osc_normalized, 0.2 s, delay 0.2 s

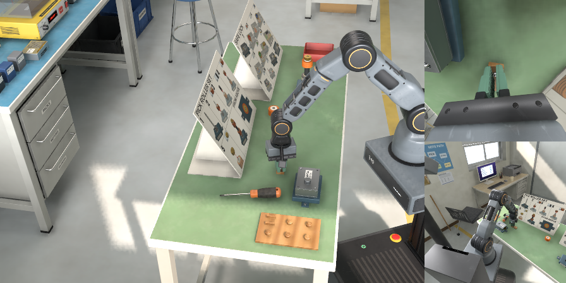R 479 -138 844, 0 0 -100, 99 -15 0, 8. Base. Camera 1055 1266 2142, -19 -77 -61, -96 28 -5

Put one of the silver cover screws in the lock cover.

[0.001, -0.001, 0.097, 0.000, 0.000, 0.000, 1.00, 0.000, 0.000, 0.000]
